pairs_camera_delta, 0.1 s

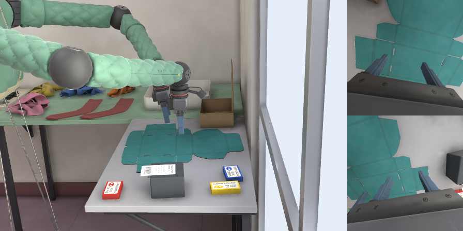R 28 42 1722, 5 93 36, -2 36 -93, 70. L -26 4 1950, 18 93 31, -2 32 -95, 90. Base. Camera 736, -5 -95 -32

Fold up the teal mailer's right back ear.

R: position x=+2 y=+39 z=+17 rotation rx=+0.3 ry=+0.1 rz=-0.2 | L: position x=+3 y=+48 z=+4 rotation rx=+0.1 ry=+0.4 rz=-1.1 | base forward=+0 left=+0 turn_left=+0.0
